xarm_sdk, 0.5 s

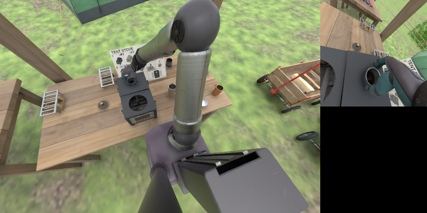R 513 167 223, 0 -1 -100, 51 86 -1, 50, tips 15 14 124, 24 79 125, 7 79 125, -10 43 56, -22 42 51. Base. Camera 1 134 801, 41 -14 -90, -32 -95 0
arm.set_servo_cartesian([512.6, 167.3, 223.4, -179.6, 0.5, 149.2])
arm.set_gripper_position(443)
arm.move_thumb(15.3, 13.7, 124.5)
arm.move_index(24.1, 78.7, 125.2)
arm.move_middle(6.6, 78.9, 124.5)
arm.move_ring(-10.3, 43.0, 55.7)
arm.move_little(-22.2, 42.1, 50.8)
base.move(0.0, 0.0, 0.0)

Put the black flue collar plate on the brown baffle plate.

arm.set_servo_cartesian([512.0, 167.5, 218.2, -179.6, 0.5, 149.2])
arm.set_gripper_position(324)
arm.move_thumb(15.8, 17.2, 124.5)
arm.move_index(23.6, 77.2, 125.2)
arm.move_middle(6.6, 77.9, 124.6)
arm.move_ring(-10.6, 42.4, 56.2)
arm.move_little(-21.8, 42.1, 51.0)
base.move(0.0, -0.2, 0.0)
